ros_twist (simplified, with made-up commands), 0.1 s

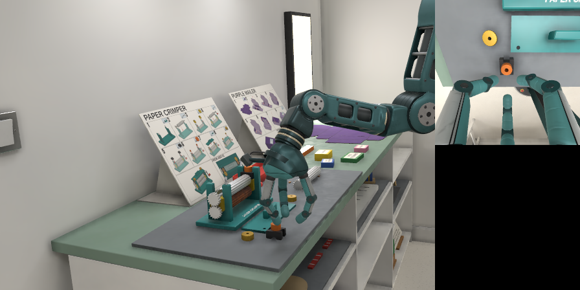R 474 127 922, 0 0 -100, -84 -55 0, 38, tips 0 -27 153, 24 14 152, -23 13 152. Base. Camera 560 1089 1277, 6 -98 -19, -100 -4 -7

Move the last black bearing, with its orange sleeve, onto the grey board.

twist: {linear: {x: 0.023, y: -0.115, z: 0.107}, angular: {x: 0.00, y: 0.00, z: 0.00}}
gripper: {position: 0.038}
thumb: {thumb_x: 0.000, thumb_y: 0.000, thumb_z: 0.000}
index: {index_x: 0.000, index_y: 0.000, index_z: 0.000}
middle: {middle_x: 0.000, middle_y: 0.000, middle_z: 0.000}
cmd_vel: {linear: {x: 0.000, y: 0.000}, angular: {z: 0.00}}
